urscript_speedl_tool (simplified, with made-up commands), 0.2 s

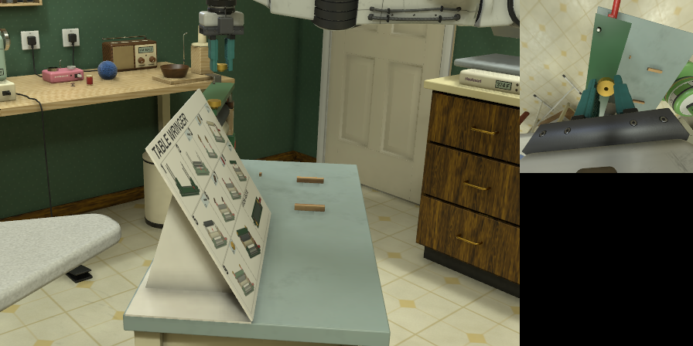R -85 247 1504, 0 100 0, 95 0 32, 27. Base. Camera 517, 1 32 95, 100 -2 0

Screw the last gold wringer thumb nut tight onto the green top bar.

speedl(in_tool([0.197, -0.004, 0.001, -0.04, -0.01, -0.68]), a=5)
rq_move(254)
set_base([0.000, 0.000, 0.00])
